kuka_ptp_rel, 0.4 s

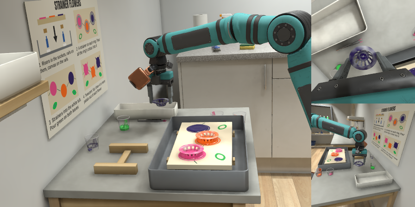R joints 36 16 85 1 79 -110, 681 -440 108, 0 1 -100, -96 27 0, 74. Camera 543 1062 550, 10 -95 -29, -99 -8 -8

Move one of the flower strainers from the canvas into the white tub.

PTP_REL {A1 1.94, A2 9.26, A3 -13.91, A4 -0.20, A5 4.47, A6 11.71}
GRIP(68.0)
